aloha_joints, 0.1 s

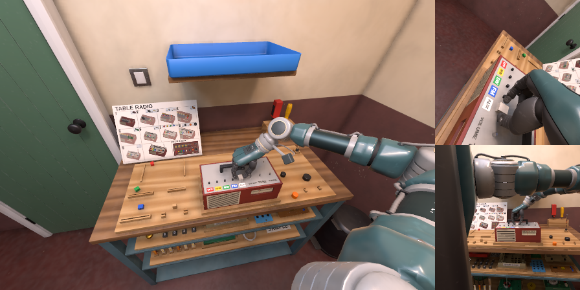R joints 107 91 -117 108 123 -57 -64, 418 -321 154, 4 7 -100, 39 92 8, 9, tips 15 30 124, 16 64 125, 6 44 65, -10 41 58, -22 41 52. Torso joints 719. Base. Head -31 40. Camera 125 -49 631, 66 -39 -64, -51 -86 0
[1.865, 1.587, -2.034, 1.883, 2.148, -0.991, -1.114, 0.10, 0.015, 0.030, 0.124, 0.016, 0.064, 0.125, 0.006, 0.044, 0.065, -0.010, 0.041, 0.058, -0.022, 0.041, 0.052, 0.719, 0.000, 0.000, 0.000, -0.532, 0.694]

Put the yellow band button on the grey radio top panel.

[1.893, 1.560, -1.981, 1.864, 2.165, -1.061, -1.053, 0.11, 0.015, 0.029, 0.124, 0.015, 0.065, 0.125, 0.006, 0.044, 0.071, -0.010, 0.040, 0.064, -0.021, 0.040, 0.057, 0.720, 0.000, 0.000, 0.000, -0.532, 0.694]
